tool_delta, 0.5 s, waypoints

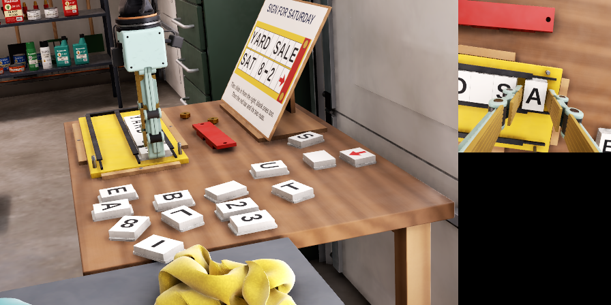R -195 414 1410, 0 100 0, 25 0 -97, 52. Camera 456, -3 30 95, 100 9 0

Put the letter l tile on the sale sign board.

R499564465499500526499
